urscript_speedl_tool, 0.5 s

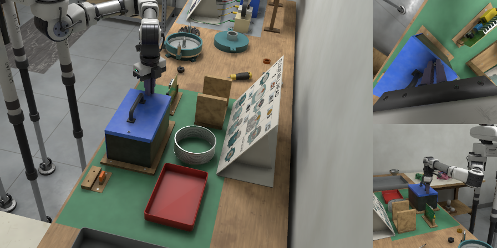R -77 812 1148, 0 100 0, 73 0 69, 8. Base. Camera 967, 4 64 77, 100 -7 0

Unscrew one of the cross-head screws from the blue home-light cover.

speedl(in_tool([0.000, 0.000, 0.000, 0.01, -0.01, -2.22]), a=5)
rq_move(255)
set_base([0.000, 0.000, 0.000])
